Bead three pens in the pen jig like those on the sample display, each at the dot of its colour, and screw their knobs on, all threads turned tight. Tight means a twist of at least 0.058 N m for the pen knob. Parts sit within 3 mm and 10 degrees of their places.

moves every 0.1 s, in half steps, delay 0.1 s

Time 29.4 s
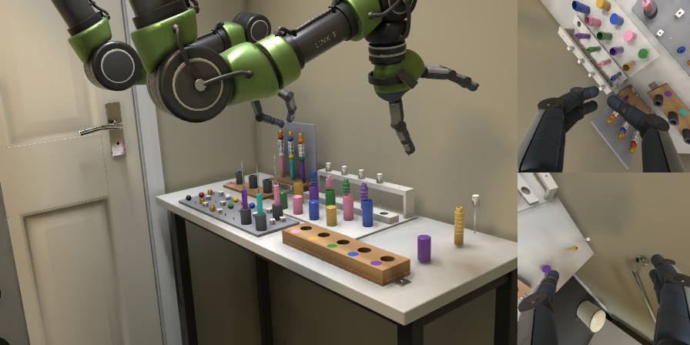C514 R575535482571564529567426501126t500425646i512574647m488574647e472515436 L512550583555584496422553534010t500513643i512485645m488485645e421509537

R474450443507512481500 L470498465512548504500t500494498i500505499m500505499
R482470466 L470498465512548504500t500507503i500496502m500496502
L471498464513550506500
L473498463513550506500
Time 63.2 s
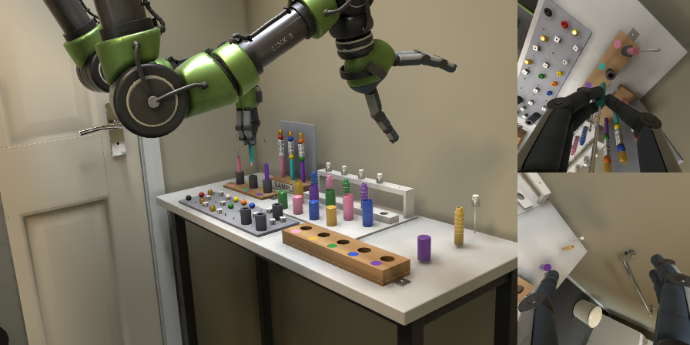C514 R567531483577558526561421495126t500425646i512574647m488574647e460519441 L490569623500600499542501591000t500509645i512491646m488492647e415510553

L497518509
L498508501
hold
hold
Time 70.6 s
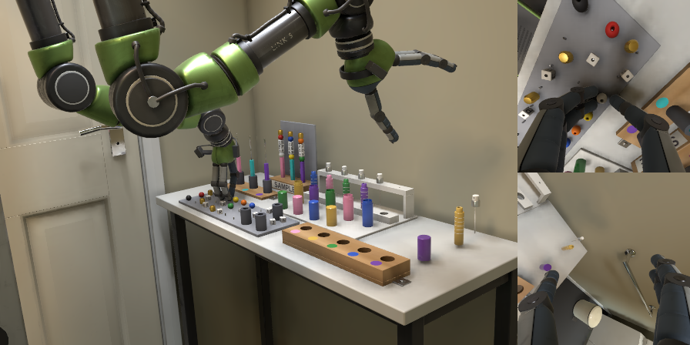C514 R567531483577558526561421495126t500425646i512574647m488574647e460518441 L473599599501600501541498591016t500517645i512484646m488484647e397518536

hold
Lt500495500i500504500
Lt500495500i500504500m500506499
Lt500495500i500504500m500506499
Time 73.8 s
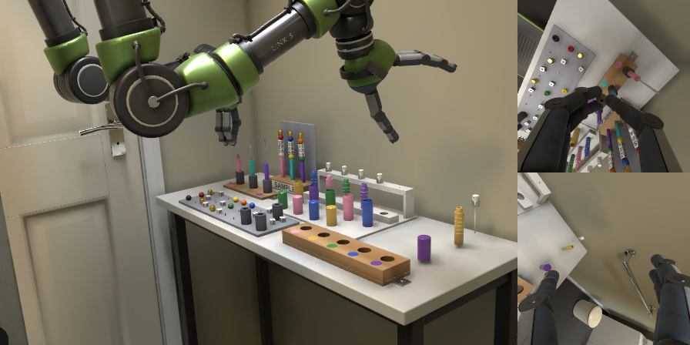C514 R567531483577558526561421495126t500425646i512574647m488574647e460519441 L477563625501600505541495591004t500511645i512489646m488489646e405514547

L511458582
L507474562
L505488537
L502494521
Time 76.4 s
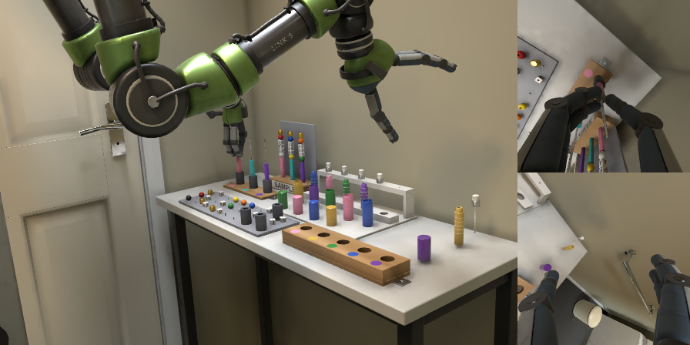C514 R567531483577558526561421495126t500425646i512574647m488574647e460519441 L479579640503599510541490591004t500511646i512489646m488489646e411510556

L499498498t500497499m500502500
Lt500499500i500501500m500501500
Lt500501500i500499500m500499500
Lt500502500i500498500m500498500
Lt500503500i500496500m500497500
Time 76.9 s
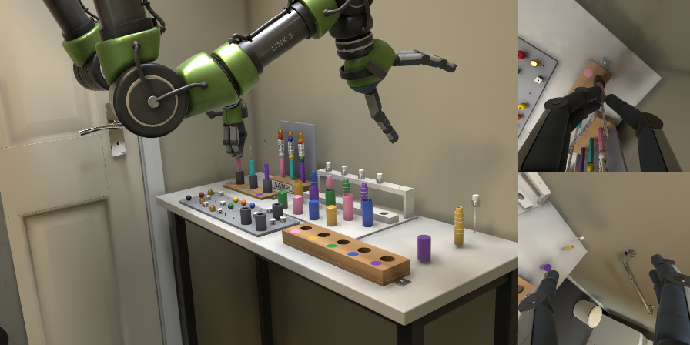C514 R567531483577558526561421495126t500425646i512574647m488574647e460519441 L479579640503599510541490591006t500511646i512489646m488488647e412510556

Lt500504500i500495500m500496500
Lt500504500i500497500
hold
hold
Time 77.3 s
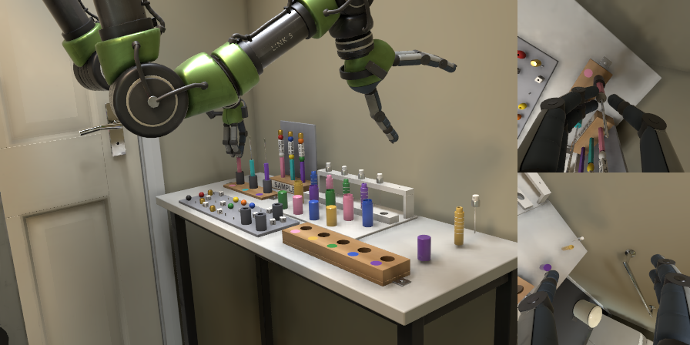C514 R567531483577558526561421495126t500425646i512574647m488574647e460519441 L479579640503599510541490591014t500516646i512484646m488485647e412510556

hold
L499494498
L499476498
L499452498
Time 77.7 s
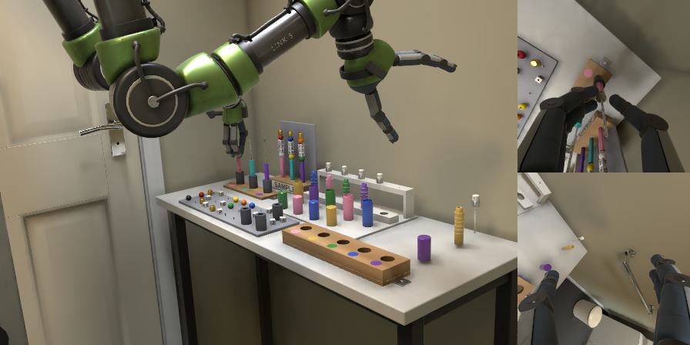C514 R567531483577558526561421495126t500425646i512574647m488574647e460519441 L480578640503599510541490591015t500517646i512484646m488484647e412510556

L499418498
L498396489
L497398459
L494424422498500501500
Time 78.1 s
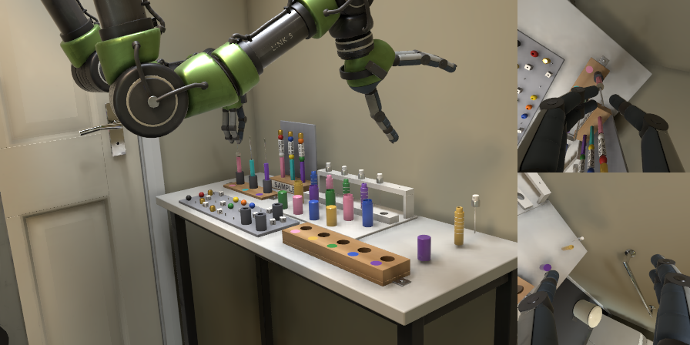C514 R567531483577558526561421495126t500425646i512574647m488574647e460519441 L480564638503599510541490591015t500517646i512484646m488484647e410511554

L494474392496500501500
L495520379494500502500
L496560381492500503500
L496584388492500503500
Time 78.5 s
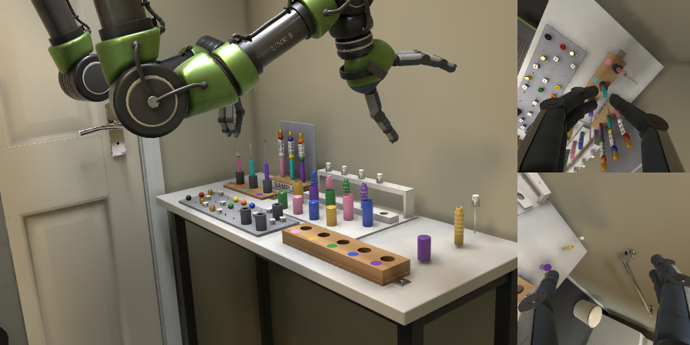C514 R567531483577558526561421495126t500425646i512574647m488574647e460519441 L479563620503600507541492591015t500517646i512484646m488484647e404515544

L495596393492500503500
L494600396494500502500
L496598400494500502500
L495592405
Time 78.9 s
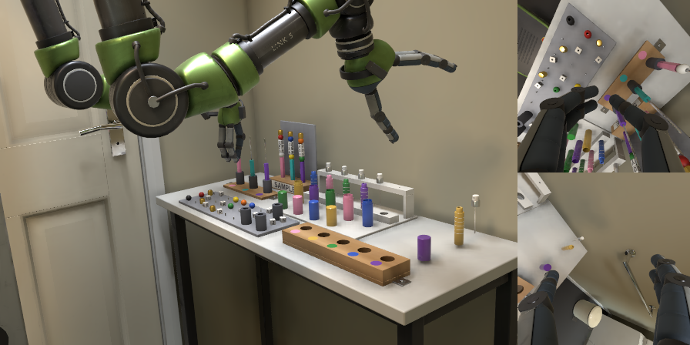C514 R567531483577558526561421495126t500425646i512574647m488574647e460519441 L478579603501600504541496591015t500517646i512484646m488484647e399518537

L496574421496500501500
L496554443
L497532466
L497518481
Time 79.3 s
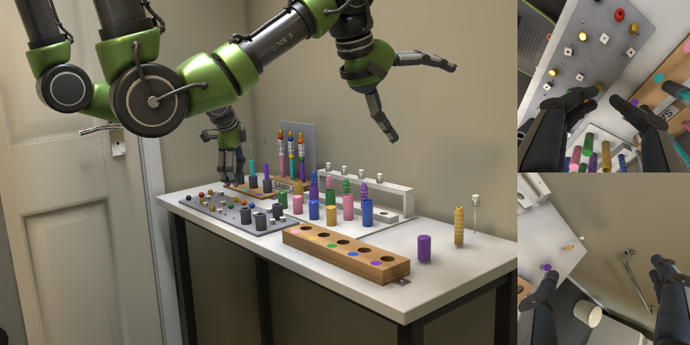C514 R567531483577558526561421495126t500425646i512574647m488574647e460519441 L478590592501600502541498591015t500517646i512484646m488484647e396518534

hold
hold
L499500498
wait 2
L501510502
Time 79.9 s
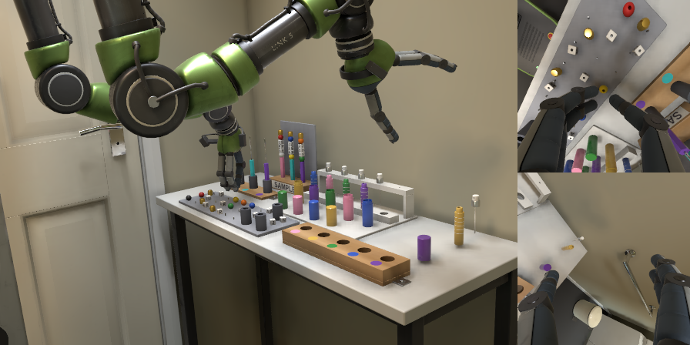C514 R567531483577558526561421495126t500425646i512574647m488574647e460519441 L478591591501600502541498591015t500517646i512484646m488484647e396518533

L499522503
L499536503
L499540503
L500538500
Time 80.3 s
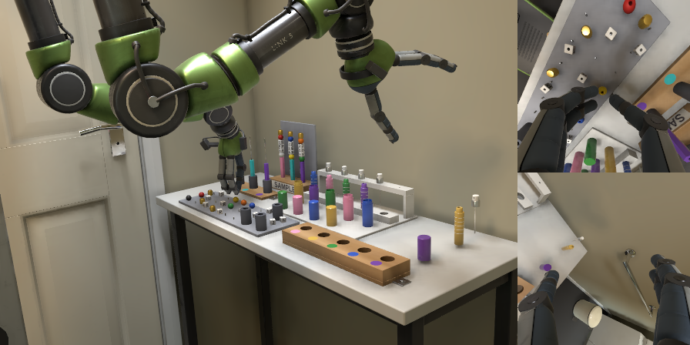C514 R567531483577558526561421495126t500425646i512574647m488574647e460519441 L478595591501600502541498591015t500517646i512484646m488484647e397518534

L500528500
L499516498
hold
hold
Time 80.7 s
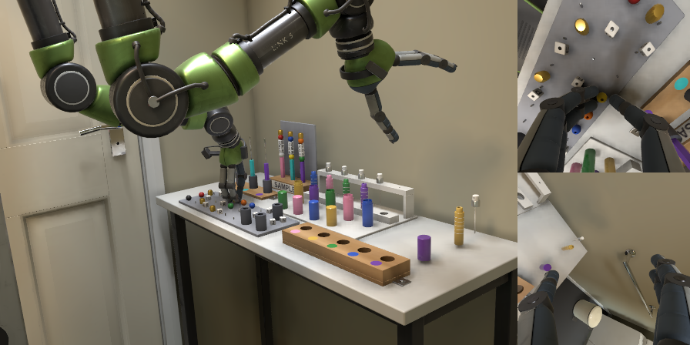C514 R567531483577558526561421495126t500425646i512574647m488574647e460519441 L478599591500600502541498591015t500517646i512484646m488484647e398518535

L497500499
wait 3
Lt500495500i500504500m500504500
Lt500494500m500505500
Lt500494500i500505500
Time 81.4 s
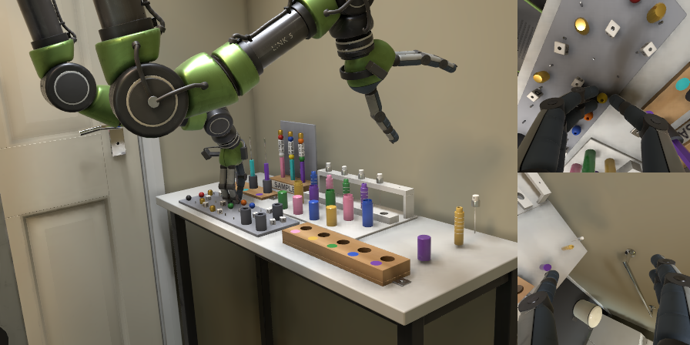C514 R567531483577558526561421495126t500425646i512574647m488574647e460518441 L478599591501600502541498591012t500515646i512486646m488485647e398518535

Lt500494499i500505500m500506499
Lt500500499i500505500m500506499
Lt500498499i500501500m500501500
Lt500495498i500502499m500503499
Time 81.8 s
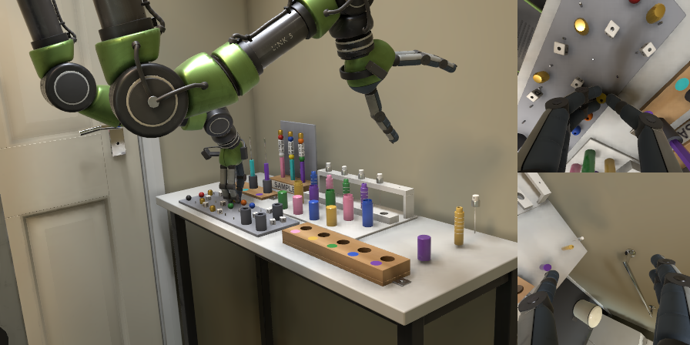C514 R567531483577558526561421495126t500425646i512574647m488574647e460518441 L478599591501600502541498591006t500512646i512489647m488489647e398518535

Lm500502499
Lt500494498
L500502500
Li500503499
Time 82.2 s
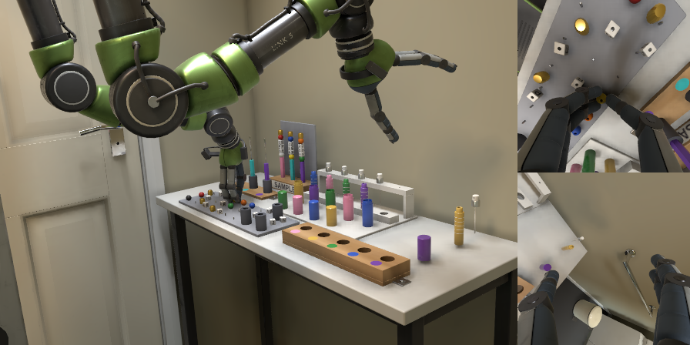C514 R567531483577558526561421495126t500425646i512574647m488574647e460518441 L478599591501600502541498591005t500511645i512489647m488489647e398518535

L499504498
hold
L499500498
L500498500
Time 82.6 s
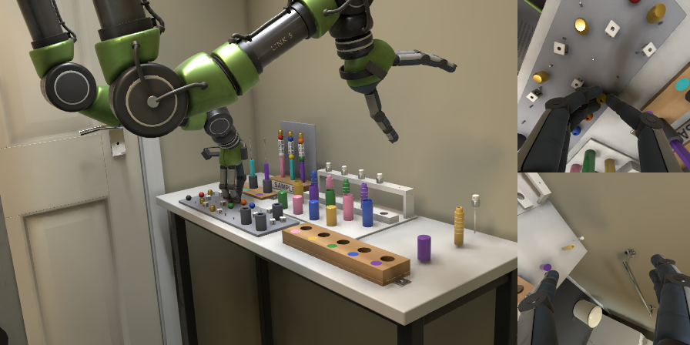C514 R567531483577558526561421495126t500425646i512574647m488574647e460518441 L478599591501600502541498591004t500511645i512489647m488489647e398518535

L500496500
L497494499
L497492499
L497494499
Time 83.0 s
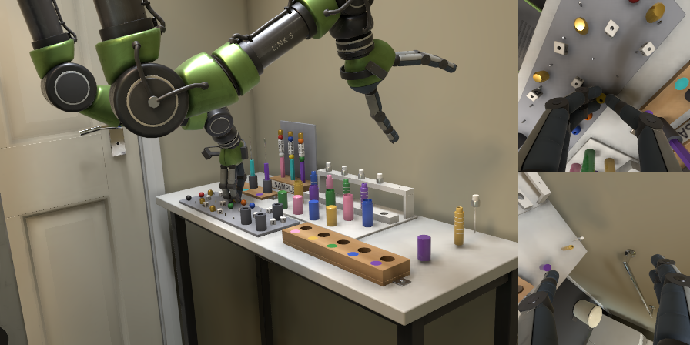C514 R567531483577558526561421495126t500425646i512574647m488574647e460519441 L478599592501600502541498591005t500510645i512489647m488489647e398518535

hold
hold
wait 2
L499478498
L499454503t500497499i500504498m500504498
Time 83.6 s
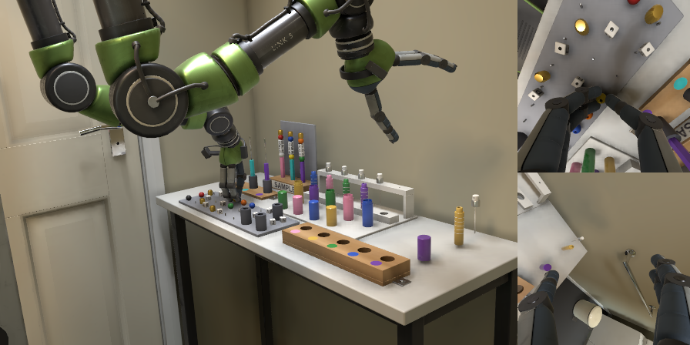C514 R567531483577558526561421495126t500425646i512574647m488574647e460519441 L478599592501600502541498591005t500510645i512489647m488489647e398518535

L504422517
L510400537498500501500
L517386558497500502500
L523382576495500503500
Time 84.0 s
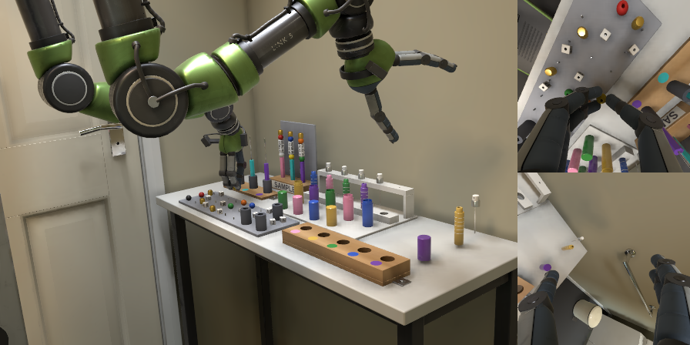C514 R567531483577558526561421495126t500425646i512574647m488574647e460519441 L479587595501600502541498591004t500511646i512490646m488489646e399518536

L527384585495500503500
L528388589495500503500
L530398593495500503500
L528410594496500505500
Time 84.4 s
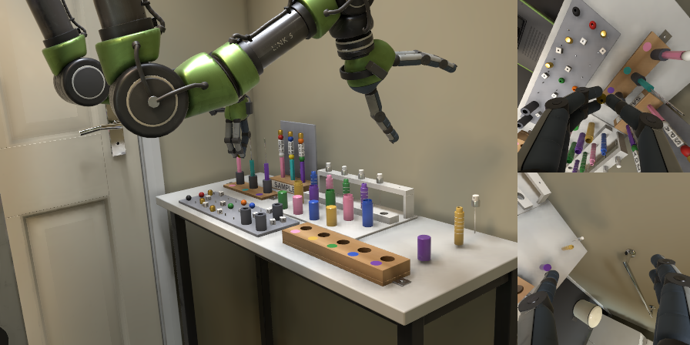C514 R567531483577558526561421495126t500425646i512574647m488574647e460519441 L484568608499600499541502591004t500511646i512490646m488489646e408514545

L525436582i500502499m500502499
L518462564
L513482542
L506490524
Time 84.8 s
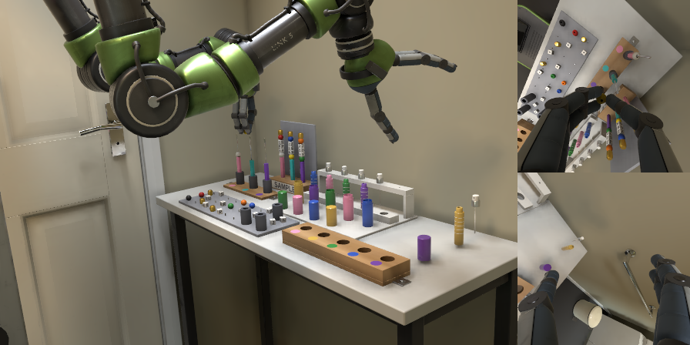C514 R567531483577558526561421495126t500425646i512574647m488574647e460519441 L488559620497600497541504591005t500511646i512489646m488489646e415510552

hold
hold
hold
L499508503505500497500
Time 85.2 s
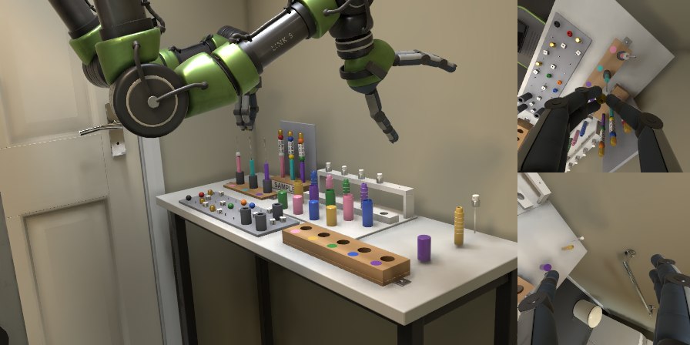C514 R567531483577558526561421495126t500425646i512574647m488574647e460519441 L489557624497600497541504591005t500511646i512489646m488489646e417509554

L500516507508500495500
L501524509512502492500
L500524507514502493500
L499526503514500493500
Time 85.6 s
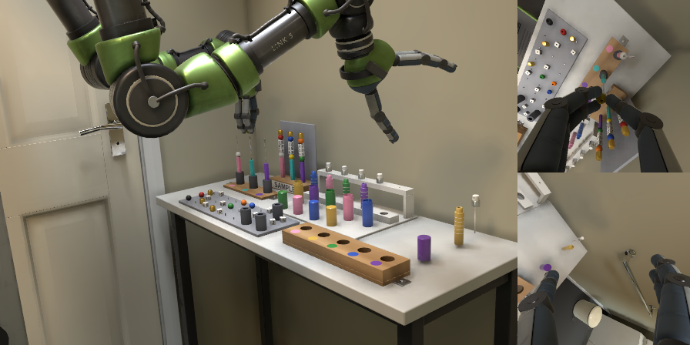C514 R567531483577558526561421495126t500425646i512574647m488574647e460519441 L489560625499600501541499591005t500511646i512489646m488489646e416509553

L499532498513500494500
L499542498
L499554498
L497562499
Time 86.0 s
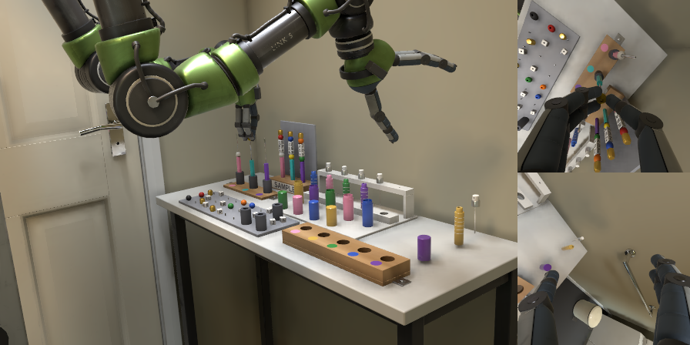C514 R567531483577558526561421495126t500425646i512574647m488574647e460519441 L490567625502600508541492591005t500511646i512489646m488489646e413511551

L497562499
L497554499
L497540499
L499526498
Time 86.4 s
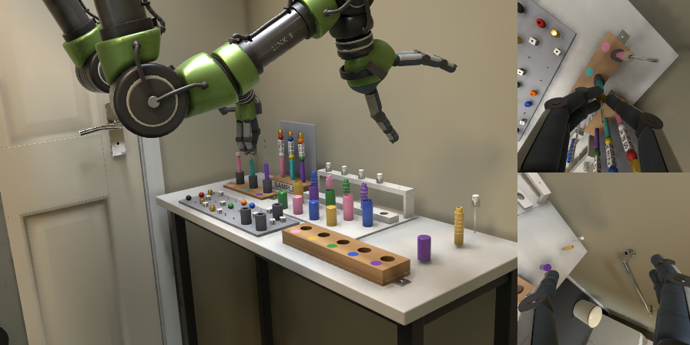C514 R567531483577558526561421495126t500425646i512574647m488574647e460519441 L489577625502600508541492591005t500511646i512489646m488489646e414511551

L499514498
hold
hold
hold
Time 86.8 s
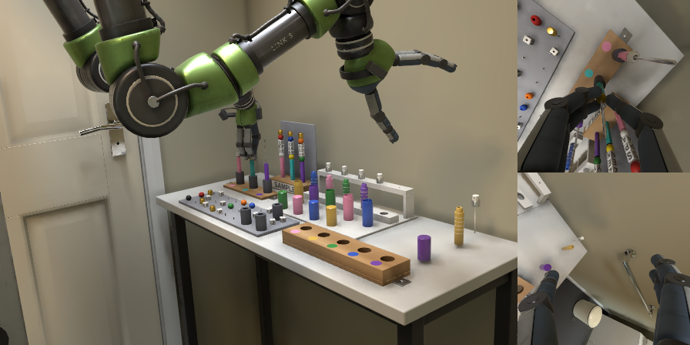C514 R567531483577558526561421495126t500425646i512574647m488574647e460519441 L490579625502600508541492591005t500511646i512489646m488489646e414511551

Lm500502500
Lt500499500i500501500m500501500
Lt500501500i500499500m500499500
Lt500502500i500498500m500498500
Lt500504500i500496500m500496500
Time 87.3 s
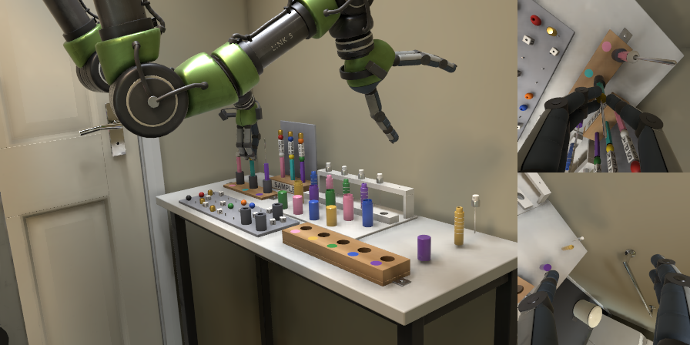C514 R567531483577558526561421495126t500425646i512574647m488574647e460519441 L490579625502600508541492591006t500511646i512489646m488488647e414511551

Lt500504500i500496500m500496500
Lt500504500i500497500
Lm500499500
L497494499
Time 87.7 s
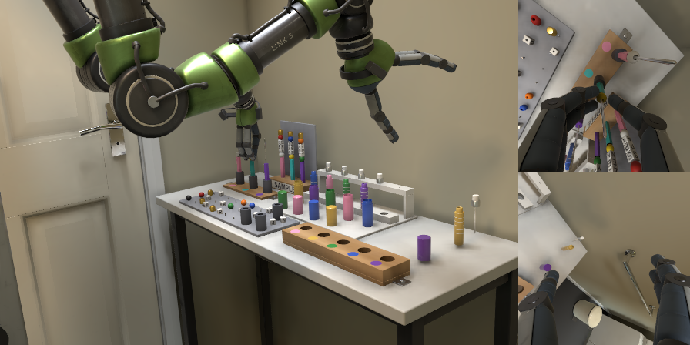C514 R567531483577558526561421495126t500425646i512574647m488574647e460519441 L490579625502600508541492591015t500516646i512485646m488484647e414511551

L497478499
L499456498
L499424498
L497400492
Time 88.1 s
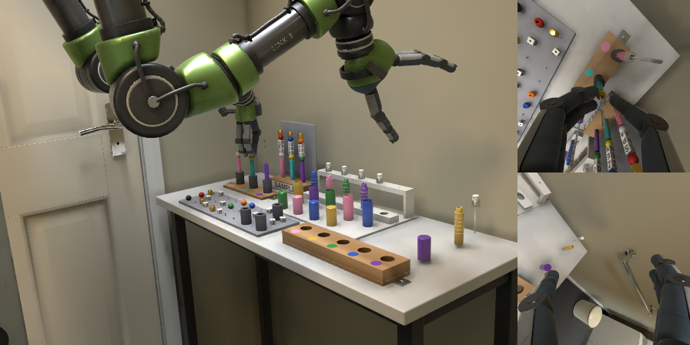C514 R567531483577558526561421495126t500425646i512574647m488574647e460519441 L490573625503600508541492591016t500517646i512484646m488484647e413511551

L490386473
L482392447
L473424415497500499500
L469466394496500501500
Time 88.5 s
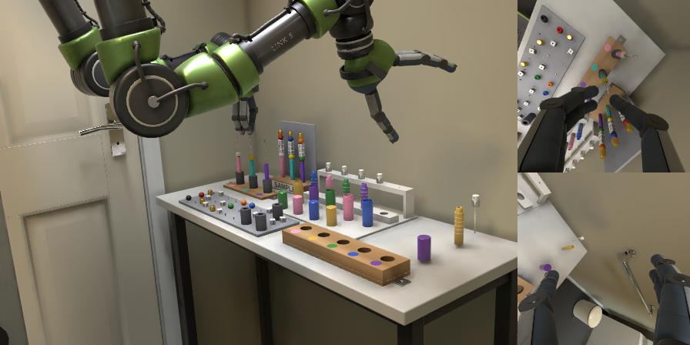C514 R567531483577558526561421495126t500425646i512574647m488574647e460519441 L488557621503600508541491591016t500517646i512484646m488484647e411512549

L464516387494500502500
L467556392495502503500
L468584401495502503500
L471598409
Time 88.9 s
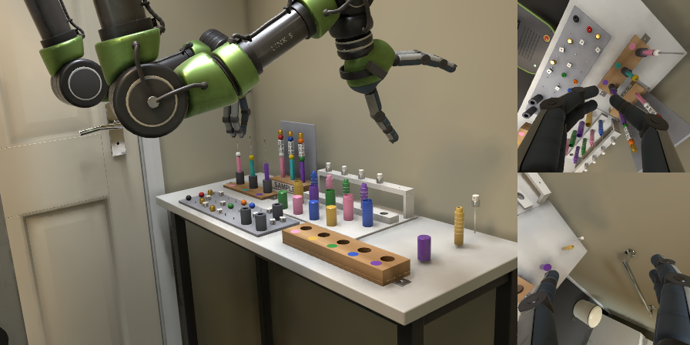C514 R567531483577558526561421495126t500425646i512574647m488574647e460519441 L483560603502600506542494591016t500517646i512484646m488484647e403516539

L472604413494500502500
L473606415
L474602417496502501500
L474596421496502501500
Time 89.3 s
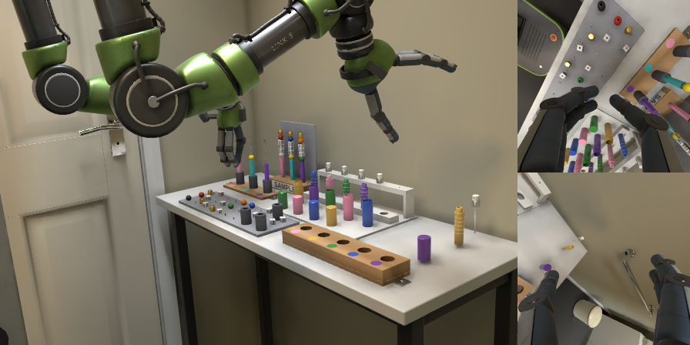C514 R567531483577558526561421495126t500425646i512574647m488574647e460519441 L479577589501600503542496591016t500517646i512484646m488484647e394519532

L480576437
L485556455
L490532473
L493520486
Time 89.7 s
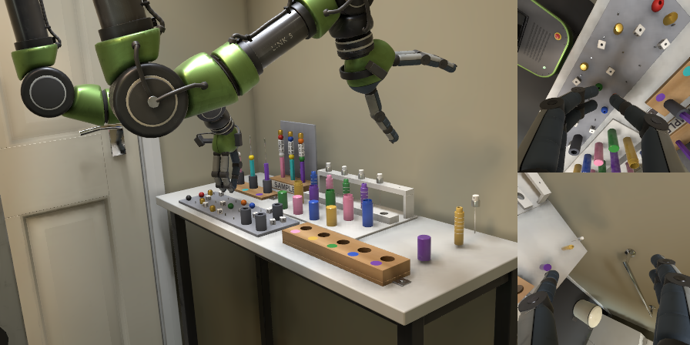C514 R567531483577558526561421495126t500425646i512574647m488574647e460518441 L476590578501600502543498590016t500517646i512484646m488484647e389519529

L496508493
hold
hold
hold
L500510500
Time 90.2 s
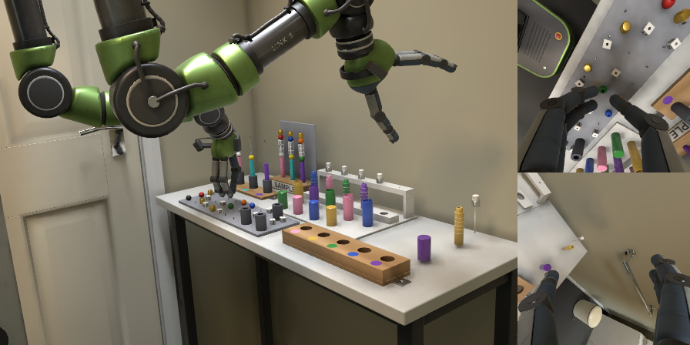C514 R567531483577558526561421495126t500425646i512574647m488574647e460518441 L475591578501600502543498590016t500517646i512484646m488484647e389519529

L499522503
L499536503
L499540503
L498538501
